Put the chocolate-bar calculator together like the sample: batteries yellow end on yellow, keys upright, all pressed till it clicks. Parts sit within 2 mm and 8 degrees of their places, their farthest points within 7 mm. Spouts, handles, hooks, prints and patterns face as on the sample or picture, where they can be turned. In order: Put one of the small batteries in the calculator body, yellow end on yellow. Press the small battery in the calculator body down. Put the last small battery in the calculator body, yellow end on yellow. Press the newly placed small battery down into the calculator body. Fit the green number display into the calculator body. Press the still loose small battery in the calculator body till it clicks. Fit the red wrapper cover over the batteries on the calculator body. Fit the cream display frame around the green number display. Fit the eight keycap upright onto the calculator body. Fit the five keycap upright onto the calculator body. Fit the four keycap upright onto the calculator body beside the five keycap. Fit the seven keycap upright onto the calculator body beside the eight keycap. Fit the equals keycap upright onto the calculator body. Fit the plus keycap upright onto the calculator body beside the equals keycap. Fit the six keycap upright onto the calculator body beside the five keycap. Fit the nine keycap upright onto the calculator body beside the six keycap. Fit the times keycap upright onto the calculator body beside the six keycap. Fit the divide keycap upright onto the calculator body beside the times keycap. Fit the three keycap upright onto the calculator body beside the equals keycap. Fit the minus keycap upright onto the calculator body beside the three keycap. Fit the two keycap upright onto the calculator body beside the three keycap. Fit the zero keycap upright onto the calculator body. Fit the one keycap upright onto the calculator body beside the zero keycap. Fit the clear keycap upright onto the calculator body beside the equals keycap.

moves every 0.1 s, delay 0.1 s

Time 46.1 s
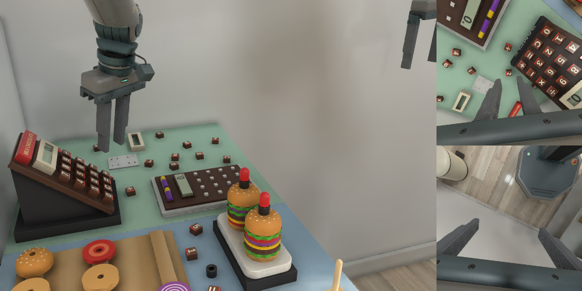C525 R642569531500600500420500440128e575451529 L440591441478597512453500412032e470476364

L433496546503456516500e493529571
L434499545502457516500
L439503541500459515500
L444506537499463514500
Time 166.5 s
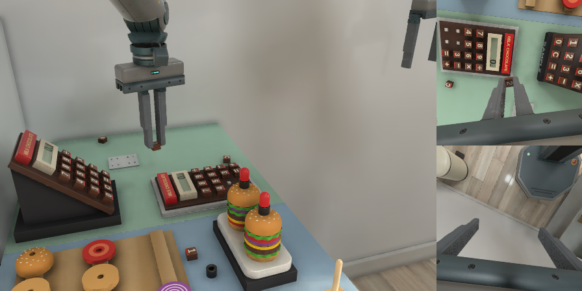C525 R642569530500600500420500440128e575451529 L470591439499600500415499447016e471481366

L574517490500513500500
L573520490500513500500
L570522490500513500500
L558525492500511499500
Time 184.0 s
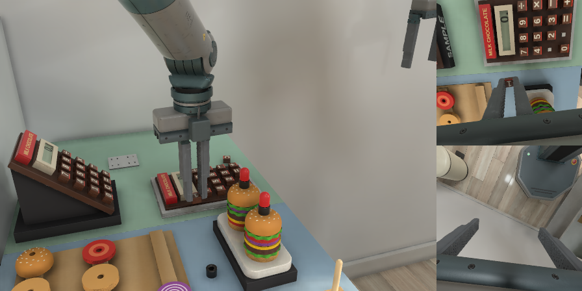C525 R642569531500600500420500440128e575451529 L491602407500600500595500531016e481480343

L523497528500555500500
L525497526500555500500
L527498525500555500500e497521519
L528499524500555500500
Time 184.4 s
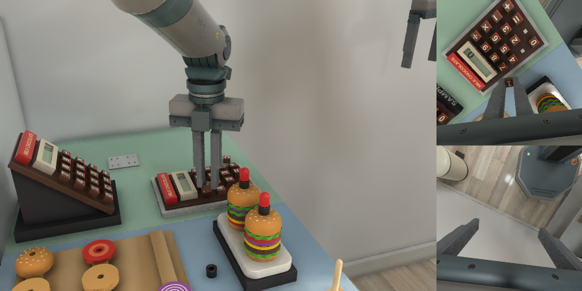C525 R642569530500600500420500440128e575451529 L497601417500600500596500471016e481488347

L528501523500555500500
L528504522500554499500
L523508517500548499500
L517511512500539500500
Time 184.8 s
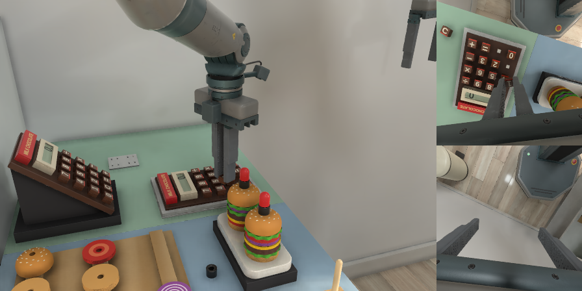C525 R642569531500600500420500440128e575451529 L505602425500600500563500422016e480495354

L510509508501525500500
L505505503
L502501501500505500500
L501499500500502500500
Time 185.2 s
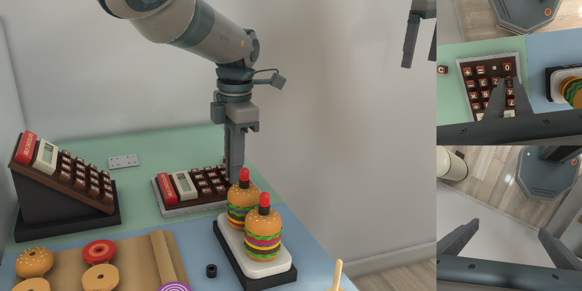C525 R642569531500600500420500440128e575451529 L509605428500600500533500406016e480499358

L502499500
hold
hold
hold
L501505500500500501500
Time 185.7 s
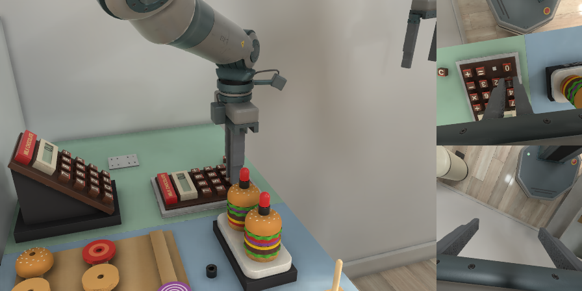C525 R642569530500600500420500440128e575451529 L509605428500600500531500405016e480499358

L501511500
L501516500
L501518500
L501519499
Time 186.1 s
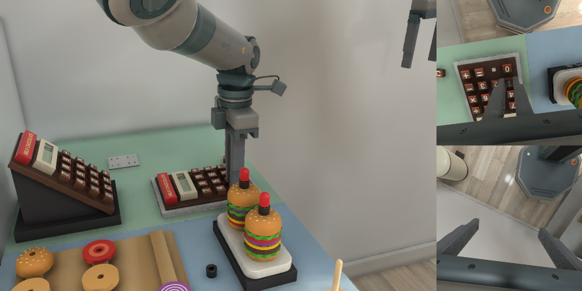C525 R642569530500600500420500440128e575451529 L509608428500600500531500405016e481501358

L502517499
L502508499
L502501498
L502499498
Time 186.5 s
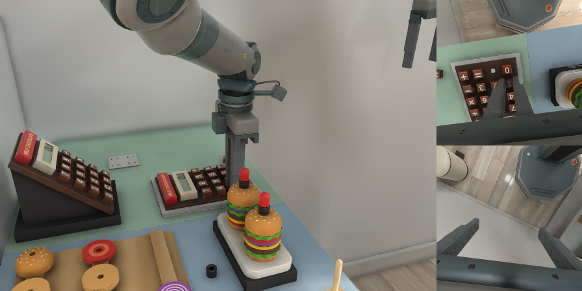C525 R643569530500600500420500440128e575451529 L509610428499600500532500405016e482503359

hold
hold
hold
hold
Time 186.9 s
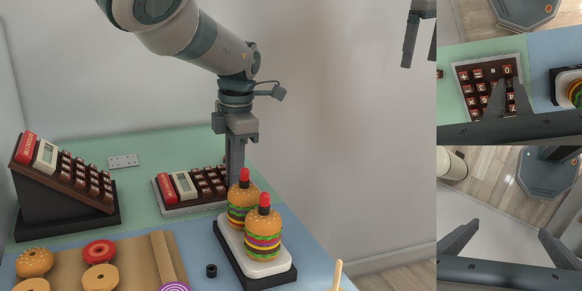C525 R642569531500600500420500440128e575451528 L509610428499600500531500405016e482503359

hold
L502499499500500500510
L502499499500500500504
hold
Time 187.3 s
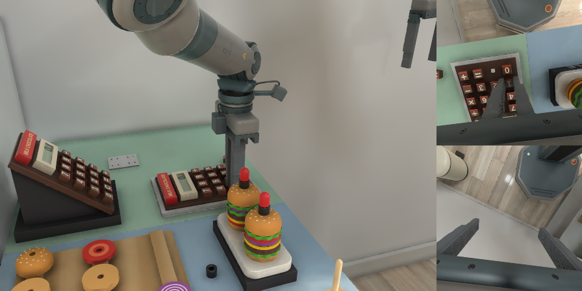C525 R642569531500600500420500440128e575451529 L509610428499600500532500405022e482502358

L501499500
L501497500
L501489500
L501480502500498500500
L500476513500487500500
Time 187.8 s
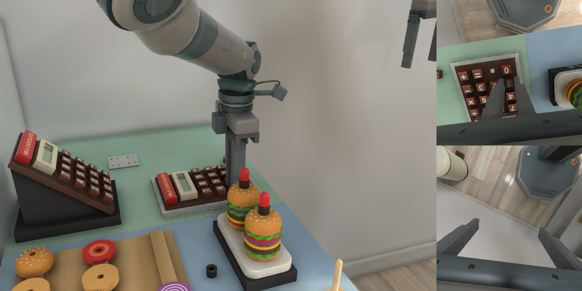C525 R642569531500600500420500440128e575451529 L509609428499600500531500405020e482502358

L499478528500474500500
L498484544500461500500
L498490555500454500500
L497495561500449500500
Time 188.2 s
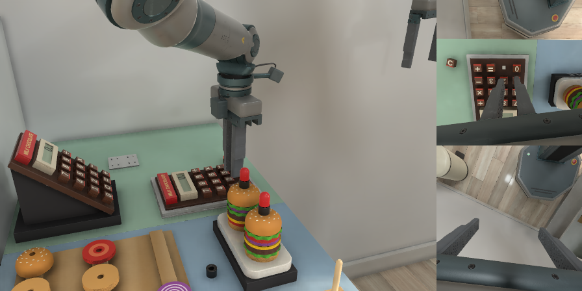C525 R642569530500600500420500440128e575451529 L508603434500600500551500414020e481503361

L497499562500448500500
L497502563500447500500e513540549
L497505561500448501500
L498509552500454501500
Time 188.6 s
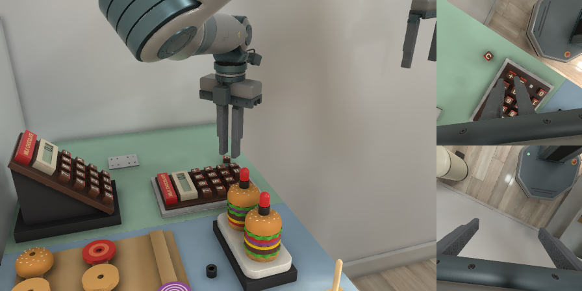C525 R642569531500600500420500440128e575451529 L506602454500600500589500454020e484516374

L499512540501463501500
L500510524501476501500
L501506512
hold
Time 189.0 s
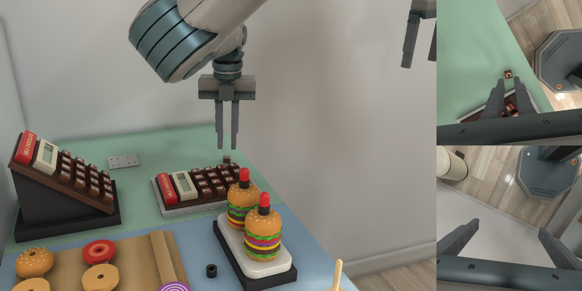C525 R642569531500600500420500440128e575451528 L505606468500600499600500496020e488525386

hold
hold
hold
L501504500500500500508
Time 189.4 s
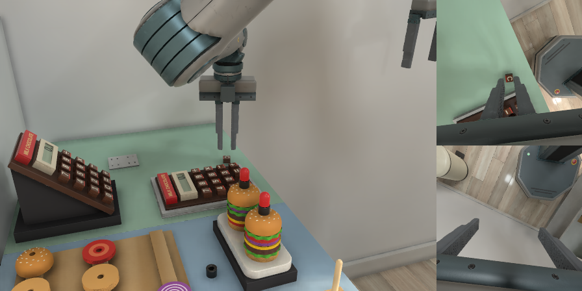C525 R642569530500600500420500440128e575451528 L505606469500600500600500501020e489526387

L501508500
L501513499
L501514499500499500500
L501514500
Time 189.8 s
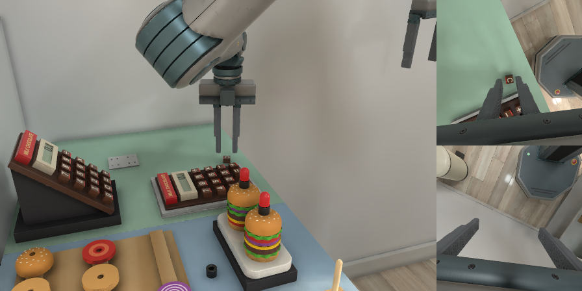C525 R642569531500600500420500440128e575451528 L505609469500600500600500501028e490527387

L501513500
L501510500
hold
hold
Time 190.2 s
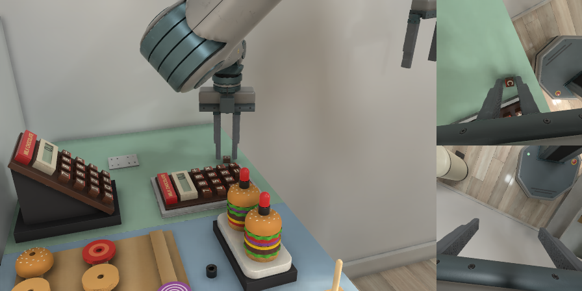C525 R642569531500600500420500440128e575451528 L505613469500600500600500502028e491528387

hold
hold
L502499500500500500471
hold
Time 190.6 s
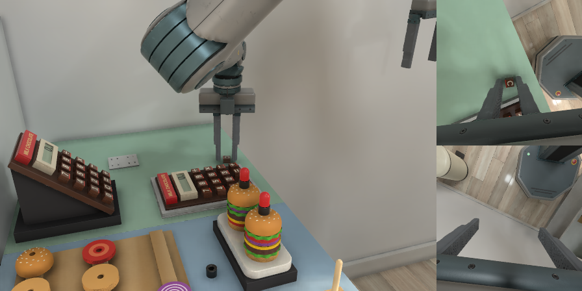C525 R642569530500600500420500440128e575451528 L505614469500600500600500502023e491529387

hold
hold
L501497499
L501490499
L501482499500502500500
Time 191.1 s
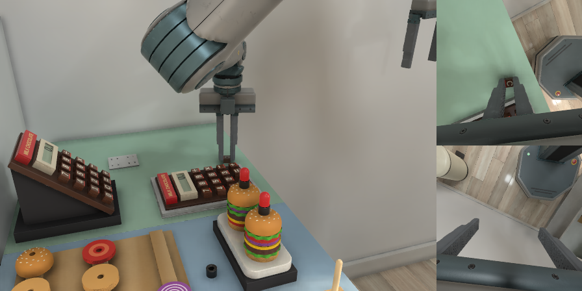C525 R642569531500600500420500440128e575451528 L505614469500600500600500502016e491529387

L501478498500514500500
L502477497500527500500
L503479492500540500500
L505481487500548500500
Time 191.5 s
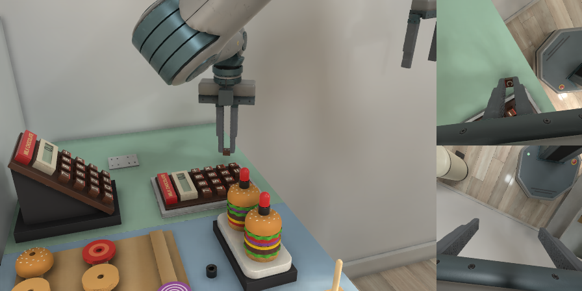C525 R642569530500600500420500440128e575451528 L505607469500600500599500485016e489526387

L506485482500553500500
L506488478500555500500
L507491476499555500500
L508494476499556500500
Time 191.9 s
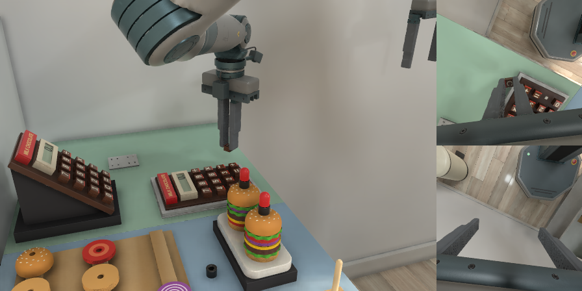C525 R642569530500600500420500440128e575451528 L507603463499600500575501434016e483518384

L508496476499556500500
L507497476500556500500
L507498475500555499500
L507498475500555499500
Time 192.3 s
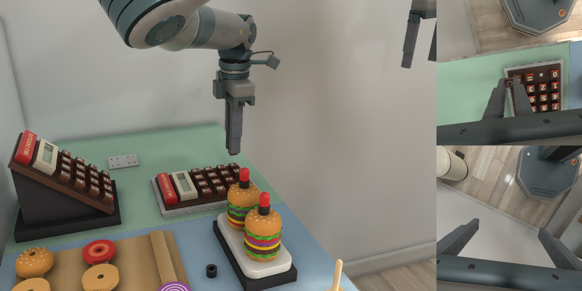C525 R642569531500600500420500440128e575451528 L509602456499600500524500403016e480512380

L508499475499555499500
L508499475499555500500
L507500476499556500500
L507501475500556500500
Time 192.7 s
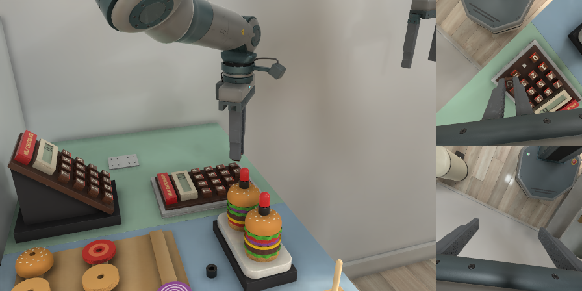C525 R642569530500600500420500440128e575451528 L511602448500600500465500406016e477506376

L507502476500556500500
L507504476500554500500
L506506480500548500500
L505506485500539500500
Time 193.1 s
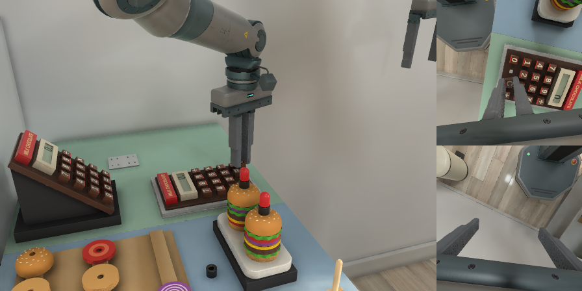C525 R642569530500600500420500440128e575451529 L513603441500600500418500442016e476501373

L503505491500525500500
L503502496
hold
L502499499500502500500
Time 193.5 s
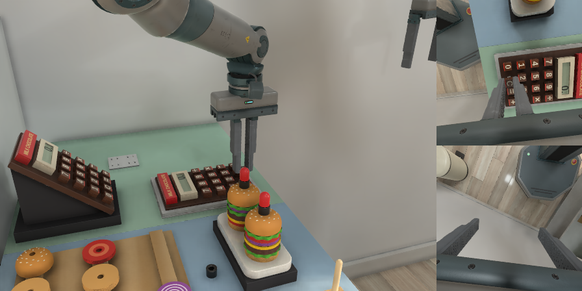C525 R642569530500600500420500440128e575451529 L514605438500600500406500467016e475500372

hold
hold
hold
L501506500500500501500
L500513499
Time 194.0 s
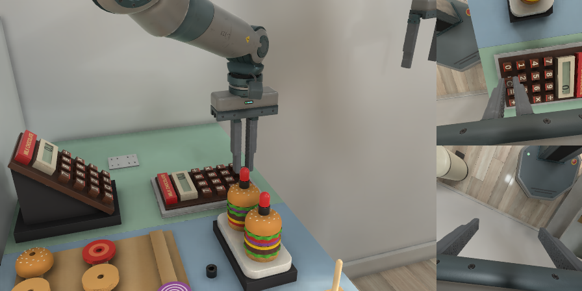C525 R642569530500600500420500440128e575451529 L514605438500600500405500468016e475500372

L501518499
L501519500
L501519500
L501517499
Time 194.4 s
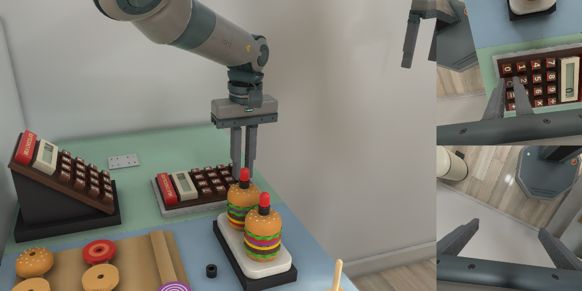C525 R642569530500600500420500440128e575451529 L514609438500600500405500468016e476502373

L501509500
L502502500e499500504
L502499500
hold
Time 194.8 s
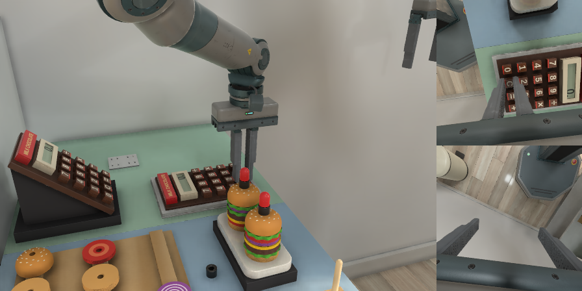C525 R643569530500600500420500440128e575451528 L514610437499600500405499468016e476502373

hold
hold
hold
hold
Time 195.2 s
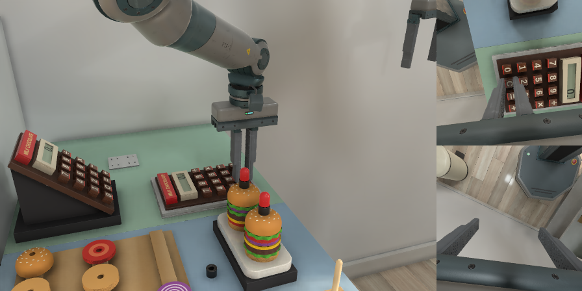C525 R642569531500600500420500440128e575451529 L514610438499600500405499468016e476502374

L502499500500501500510
L502499500500501500504
hold
L500499499
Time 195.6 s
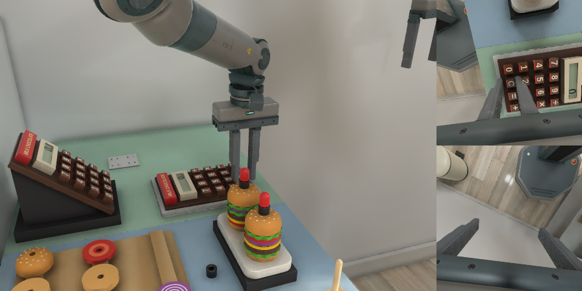C525 R642569531500600500420500441128e575451529 L514610438499600500405499469022e476502374

L501497499
L501489499
L501479500
L501468504
